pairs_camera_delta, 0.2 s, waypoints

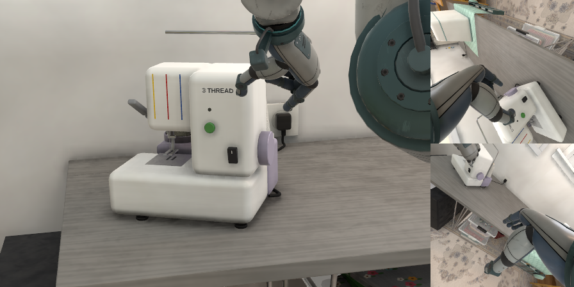R 409 -66 747, 3 97 26, -15 -25 96, 93, tips 15 -10 122, 21 103 119, 4 105 123, -13 105 119, -28 101 98. L 75 -67 984, -44 44 78, -89 -27 -36, 36, tips 15 -10 122, 16 -86 123, 6 -36 86, -9 -31 78, -18 -32 69. Camera 435, -3 -97 -26

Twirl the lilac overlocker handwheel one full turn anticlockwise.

R: position x=-1 y=+0 z=+0 rotation rx=+0.0 ry=+0.0 rz=-0.1 | L: position x=+8 y=+9 z=+17 rotation rx=+5.2 ry=+4.2 rz=+10.7 grip=+12 thumb thumb_x=+0 thumb_y=+8 thumb_z=+0 index index_x=+0 index_y=-7 index_z=-1 middle middle_x=+0 middle_y=-1 middle_z=+1 ring ring_x=+0 ring_y=+0 ring_z=+1 little little_x=+0 little_y=+0 little_z=+2
